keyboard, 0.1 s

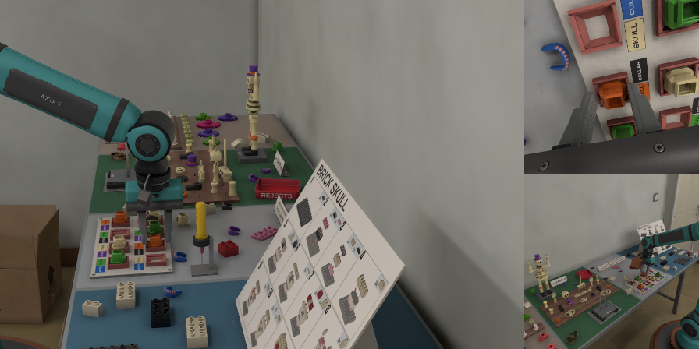R -216 608 1399, -2 99 12, -99 0 -17, 37. Base. Camera 641, 0 32 95, 100 0 0

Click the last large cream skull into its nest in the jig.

> r5
